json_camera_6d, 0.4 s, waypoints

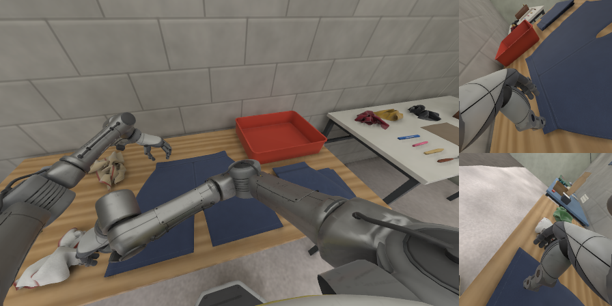R -357 309 465, 0 73 69, -97 17 -18, 81, tips 11 2 134, 25 100 136, 6 100 135, -11 100 131. L -355 22 785, -1 70 71, -94 23 -24, 51, tips 13 -17 134, 25 -84 135, 6 -84 135, -11 -85 131. Base. Head -14 43. Camera 631, 0 -73 -69
{"right": {"position": [-0.357, 0.309, 0.465], "rotation": [0.244, 0.665, -0.706, -0.970, 0.169, -0.177], "gripper": 0.081, "thumb": [0.011, 0.002, 0.134], "index": [0.025, 0.100, 0.136], "middle": [0.006, 0.100, 0.135], "ring": [-0.011, 0.100, 0.131]}, "left": {"position": [-0.355, 0.022, 0.785], "rotation": [0.332, 0.673, -0.661, -0.943, 0.227, -0.242], "gripper": 0.051, "thumb": [0.013, -0.017, 0.134], "index": [0.025, -0.084, 0.135], "middle": [0.006, -0.084, 0.135], "ring": [-0.011, -0.085, 0.131]}, "base": [0.000, 0.000, 0.000], "head": [-0.248, 0.753]}

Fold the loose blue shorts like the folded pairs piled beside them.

{"right": {"position": [-0.360, 0.329, 0.478], "rotation": [0.244, 0.665, -0.706, -0.970, 0.168, -0.177], "gripper": 0.052, "thumb": [0.013, 0.018, 0.134], "index": [0.025, 0.086, 0.136], "middle": [0.006, 0.087, 0.135], "ring": [-0.011, 0.087, 0.131]}, "left": {"position": [-0.357, 0.033, 0.799], "rotation": [0.332, 0.662, -0.671, -0.943, 0.228, -0.242], "gripper": 0.050, "thumb": [0.013, -0.018, 0.134], "index": [0.025, -0.085, 0.135], "middle": [0.006, -0.084, 0.135], "ring": [-0.011, -0.084, 0.131]}, "base": [0.000, 0.000, 0.000], "head": [-0.248, 0.753]}
